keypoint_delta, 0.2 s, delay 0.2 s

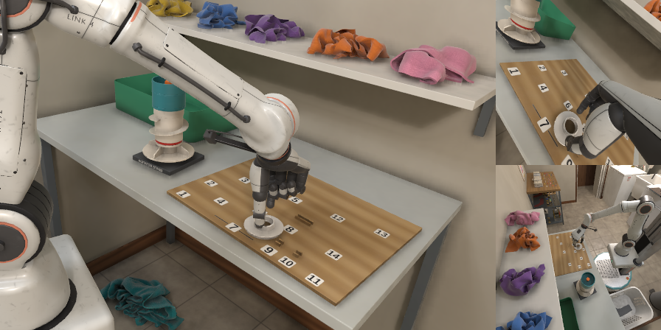R 83 510 811, 1 100 0, 33 0 94, 38, tips 21 25 176, 21 108 178, 9 62 105, -14 57 93, -31 55 85. Base. Camera 572, 4 44 90, 100 -8 0

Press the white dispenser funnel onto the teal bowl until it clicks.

R499518499503500505499500496t500500500i500500500m500500500r500500500l500500500 B500500500
